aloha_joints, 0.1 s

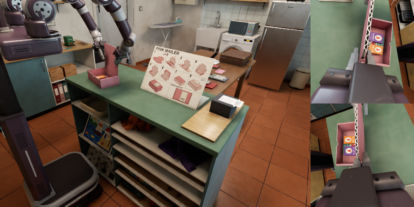R joints 5 48 45 58 56 50 -142, 491 -83 156, -2 64 -76, 100 2 -1, 7. L joints 5 61 27 63 53 52 -144, 505 82 141, -7 -64 -76, -99 11 0, 24. Torso joints 944. Base. Camera -202 -1117 551, 63 60 -50, 71 -71 4
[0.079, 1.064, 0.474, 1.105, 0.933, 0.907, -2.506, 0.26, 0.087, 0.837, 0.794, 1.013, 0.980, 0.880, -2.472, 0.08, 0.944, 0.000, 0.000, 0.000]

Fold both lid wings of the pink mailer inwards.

[0.079, 1.064, 0.473, 1.104, 0.935, 0.906, -2.506, 0.26, 0.087, 0.839, 0.791, 1.013, 0.974, 0.884, -2.470, 0.00, 0.944, 0.000, 0.000, 0.000]
